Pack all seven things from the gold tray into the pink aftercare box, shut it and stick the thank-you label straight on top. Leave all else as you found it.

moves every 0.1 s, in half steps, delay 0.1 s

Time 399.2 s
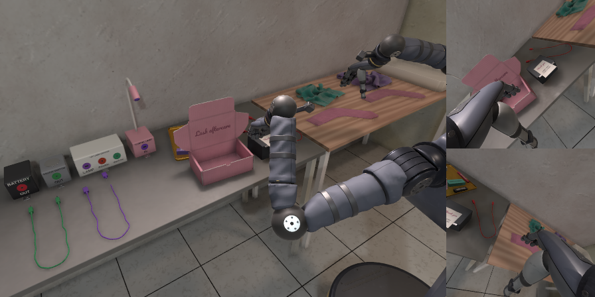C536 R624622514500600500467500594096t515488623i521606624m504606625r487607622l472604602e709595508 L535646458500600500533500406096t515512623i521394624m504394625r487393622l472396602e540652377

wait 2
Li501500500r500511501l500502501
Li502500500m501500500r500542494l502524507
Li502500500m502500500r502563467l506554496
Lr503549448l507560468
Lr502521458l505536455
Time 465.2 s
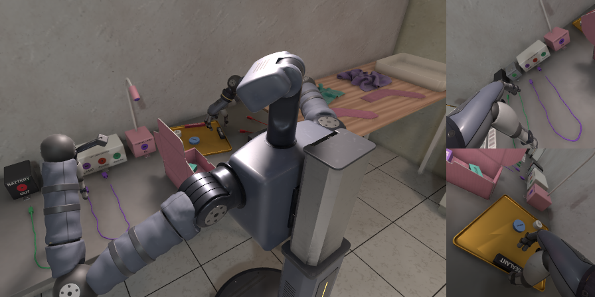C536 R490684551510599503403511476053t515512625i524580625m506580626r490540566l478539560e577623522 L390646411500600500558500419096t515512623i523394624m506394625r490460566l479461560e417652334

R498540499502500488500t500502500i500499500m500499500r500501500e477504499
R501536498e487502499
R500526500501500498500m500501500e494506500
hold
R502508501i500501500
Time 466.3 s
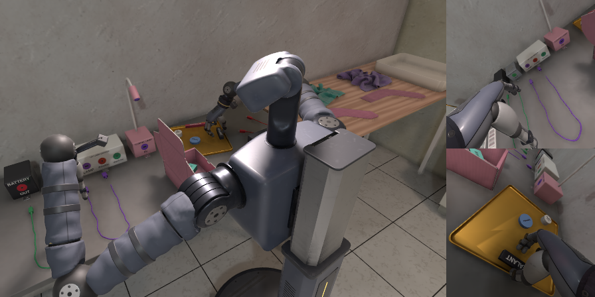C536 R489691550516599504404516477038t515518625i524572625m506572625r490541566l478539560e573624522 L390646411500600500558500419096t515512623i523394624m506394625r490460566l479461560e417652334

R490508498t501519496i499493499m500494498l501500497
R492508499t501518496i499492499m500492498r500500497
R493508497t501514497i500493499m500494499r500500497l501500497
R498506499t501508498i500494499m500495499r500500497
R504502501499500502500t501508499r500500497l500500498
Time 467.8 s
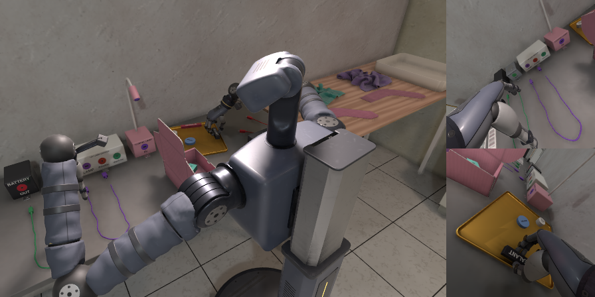C536 R488690550500600501403500476019t516532623i524566625m506567625r490541560l479540555e579628522 L390646410500600500558500419096t515512623i523394624m506394625r490460566l479461560e417652334

R500508500t500505499i499495499m500496499r500501498l500501499
R500504500l500500498
R500500500t500506499i500495499m500497499l500501498
R498496499t501507498r500501497l500501498
R496492499m500497499l500501498
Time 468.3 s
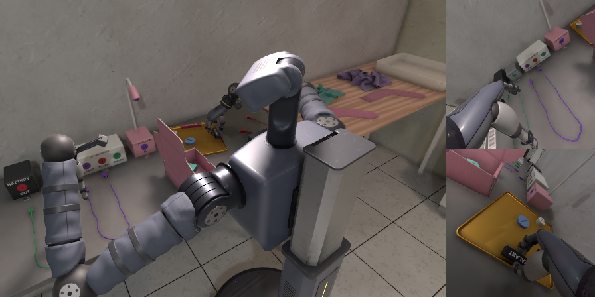C536 R488690550500600500403500476017t516532623i524564625m506565625r490542558l478541553e579628522 L390646411500600500558500419096t515512623i523394624m506394625r490460566l479461560e417652334

R488492498t501508498m500496499
R482496495i499495499
R486500497l500500499
R494500498
hold
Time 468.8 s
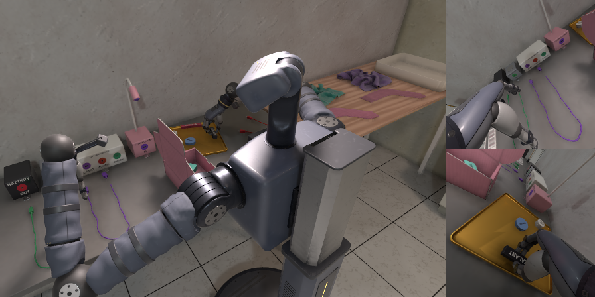C536 R485689549500600500403500476017t516532623i523564625m507565625r490543556l478541551e577628522 L390646411500600500558500419096t515512623i523394624m506394625r490460566l479461560e417652334

hold
R500488500
R500474496500502500500
R495458479500508500500e513464499
R489450457500514500500
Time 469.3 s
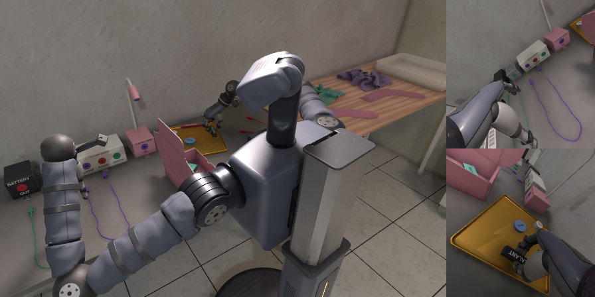C536 R484684547500600500402500479017t516532623i523564625m507565625r490543556l478541551e578624522 L390646411500600500558500419096t515512623i523394624m506394625r490460566l479461560e417652334

R481450433500520500500
R477458416500526500500
R475460409500530500500
R476462407498530499500e494432489
R474466406497530501500e480430486
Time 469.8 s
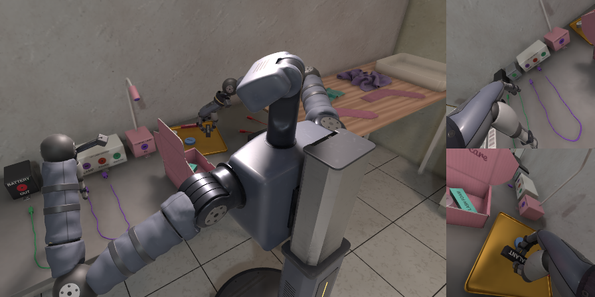C536 R479672526500600501400500502017t516532623i523564625m507565625r490543556l478541551e581609520 L390646411500600500558500419096t515512623i523394624m506394625r490460566l479461560e417652334

R472470406499530502500
R470476405500528500500
R469482404498526499500
R467490403498524499500
R467496403498522499500e430466477
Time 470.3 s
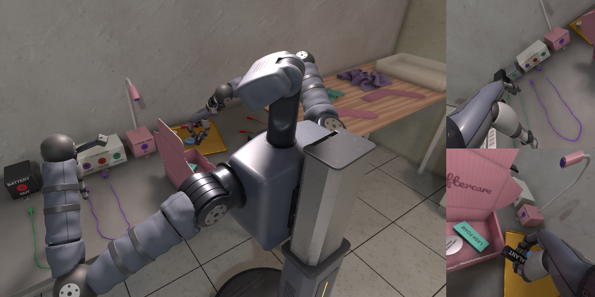C536 R471667500500600501403500526017t516532623i523564625m507565625r490543556l478541551e569595515 L390646411500600500558500419096t515512623i523394624m506394625r490460566l479461560e417652334

R467504403500518500500e422474474
R465510407499516502500e418484473
R467516414497514501500
R471518426498512499500
R478514446
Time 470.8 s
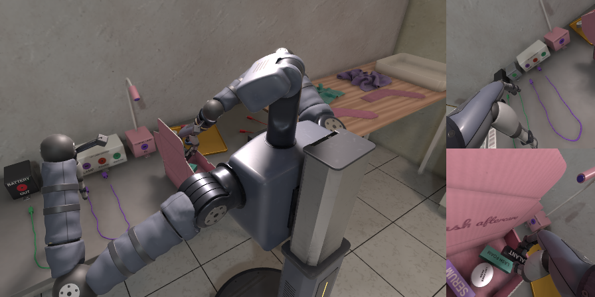C536 R462670477500600500408500539017t516532623i523564625m507565625r490543556l478541551e548591508 L390646411500600500558500419096t515512623i523394624m506394625r490460566l479461560e417652334

R487510467500504500500
R495504485499502502500
hold
Rt501509498i499494499m499497500
hold
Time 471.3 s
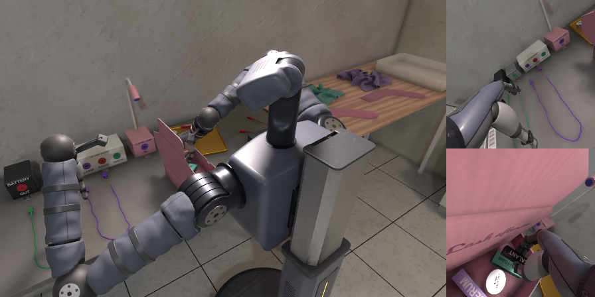C536 R460671472500600500409500541017t516533623i523564625m506565625r490543556l478541551e544591507 L390646411500600500558500419096t515512623i523394624m506394625r490460566l479461560e417652334

hold
Rt501509498i499493498m500495499
R500508500
R499520502500496500500
R499538502
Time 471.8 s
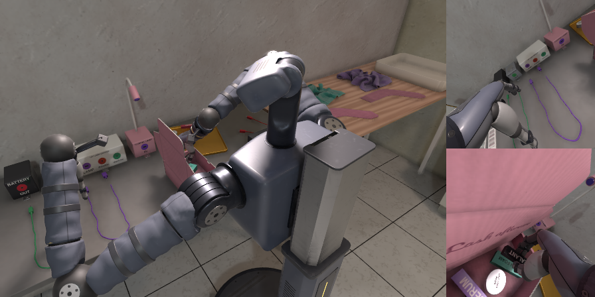C536 R460673472500600500408500540017t516533624i523564625m506565626r490543556l478541551e543593507 L390646411500600500558500419096t515512623i523394624m506394625r490460566l479461560e417652334

R501556503500498500500e483528504
R502558501
R500542500
R501524498
hold
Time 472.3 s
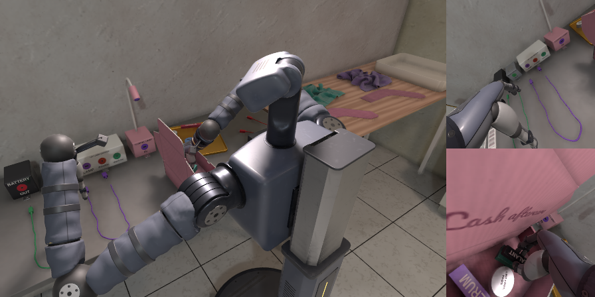C536 R460685472500600500408500539017t516533624i523564625m506564626r490543556l478541551e540600508 L390646411500600500558500419096t515512623i523394624m506394625r490460566l479461560e417652334

hold
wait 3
Rt500505498i500497499m500498499
R499498502t499500500i500499500m500499500
R499496502t500498500i500502500m500501500
R500494500t500497500i500503500m500503500
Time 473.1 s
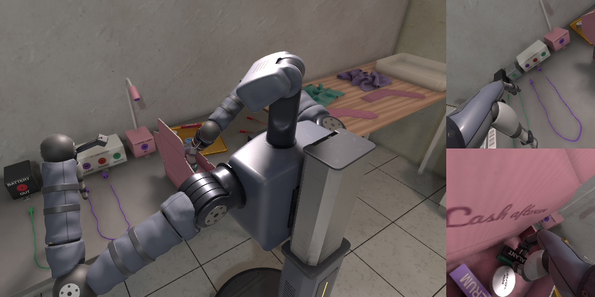C536 R460684472500600500408500539018t516531624i523565626m506565626r490543556l478541551e540600508 L390646411500600500558500419096t515512623i523394624m506394625r490460566l479461560e417652334

R500484500500504500500t500497500i500504500m500504500
R500472504500508500500t500492500i500507500m500508500r500499502l500499501
R499454519500516500500t500488501i500510500m500510500r500498504l501497503
R500446539500526500500r500499503l501498505
R499452568500530500500t500494500m500504499r500497504e524470499
